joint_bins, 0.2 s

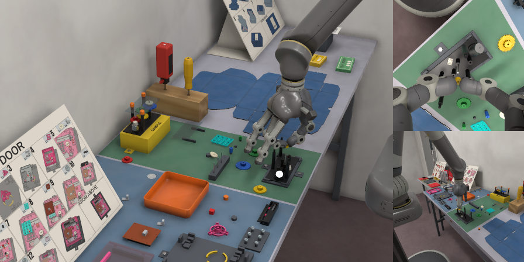R joints 50 18 42 135 -31 39 -53, 424 -71 95, 0 0 -100, 62 79 0, 2, tips 0 -14 158, 30 100 174, 0 11 160, -30 100 174. Torso joints 732. Base. Camera -36 1360 1002, 39 -77 -50, -89 -46 1

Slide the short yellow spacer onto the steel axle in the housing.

129 137 129 129 117 122 140 0 128 128 128 128 128 128 128 128 128 128 128 128 128 128 128 128
